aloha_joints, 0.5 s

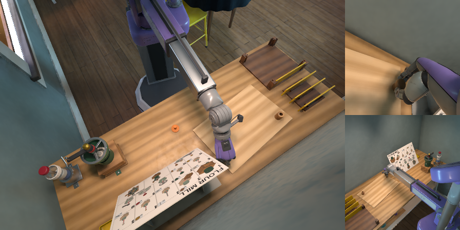R joints -11 86 237 -9 -49 15, 864 157 48, 0 0 -100, 100 0 0, 21, tips 15 27 122, 23 62 123, 5 64 123, -8 30 72, -16 31 63. Torso joints 642. Base. Camera 980 -52 843, -42 4 -91, 25 97 -8
[-0.196, 1.497, 0.237, -0.150, -0.864, 0.257, 0.22, 0.015, 0.027, 0.122, 0.023, 0.062, 0.123, 0.005, 0.064, 0.123, -0.008, 0.030, 0.072, -0.016, 0.031, 0.063, 0.642, 0.000, 0.000, 0.000]

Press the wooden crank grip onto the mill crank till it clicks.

[-0.196, 1.538, 0.235, -0.145, -0.904, 0.249, 0.06, 0.016, 0.045, 0.116, 0.022, 0.053, 0.121, 0.005, 0.054, 0.119, -0.008, 0.028, 0.065, -0.016, 0.030, 0.058, 0.642, 0.000, 0.000, 0.000]
